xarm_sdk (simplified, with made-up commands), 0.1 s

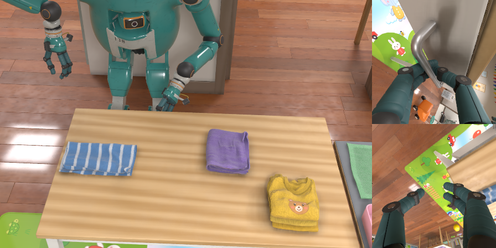R 400 -241 919, 20 0 -98, 49 87 10, 37, tips 0 -28 146, 12 27 147, -12 26 147. L 403 129 701, 71 -44 -55, 46 -30 84, 0, tips 0 2 142, 12 0 143, -12 -5 145. Base. Camera 1812 271 1993, -73 -1 -68, -4 100 2
right.set_servo_cartesian([399.9, -240.5, 918.7, 174.3, 10.2, 149.5])
right.set_gripper_position(249)
right.move_thumb(0.0, -27.6, 145.7)
right.move_index(11.5, 26.6, 146.6)
right.move_middle(-11.5, 26.3, 146.5)
left.set_servo_cartesian([402.6, 129.2, 701.0, 123.1, -0.6, 57.7])
left.set_gripper_position(0)
left.move_thumb(0.0, 2.0, 142.5)
left.move_index(11.5, -0.4, 143.0)
left.move_middle(-11.5, -5.2, 145.1)
base.move(0.0, 0.0, 0.0)

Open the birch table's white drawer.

right.set_servo_cartesian([399.1, -240.5, 919.0, 174.2, 10.2, 149.5])
right.set_gripper_position(254)
right.move_thumb(0.0, -27.7, 145.6)
right.move_index(11.5, 26.9, 146.5)
right.move_middle(-11.5, 26.9, 146.4)
left.set_servo_cartesian([389.6, 129.1, 703.0, 123.0, -0.4, 57.6])
left.move_thumb(0.0, -21.0, 127.2)
left.move_index(11.5, 18.9, 131.1)
left.move_middle(-11.5, 16.5, 132.4)
base.move(-0.1, 0.0, 0.0)
